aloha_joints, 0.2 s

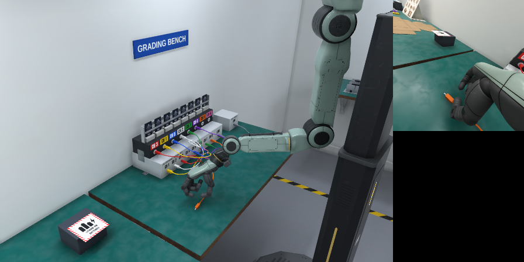R joints -38 -9 94 18 -46 1, 374 340 34, -18 27 -95, 82 58 1, 13, tips 22 34 128, 23 79 131, 8 53 90, -13 49 80. Torso joints 805. Base. Camera -300 1133 860, 58 -68 -45, -75 -66 2
[-0.665, -0.154, 1.634, 0.318, -0.811, 0.017, 0.11, 0.022, 0.034, 0.128, 0.023, 0.079, 0.131, 0.008, 0.053, 0.090, -0.013, 0.049, 0.080, 0.805, 0.000, 0.000, 0.000]

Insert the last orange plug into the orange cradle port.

[-0.714, -0.156, 1.566, 0.291, -0.707, 0.118, 0.11, 0.022, 0.034, 0.128, 0.023, 0.079, 0.131, 0.008, 0.052, 0.089, -0.013, 0.049, 0.080, 0.805, 0.000, 0.000, 0.000]
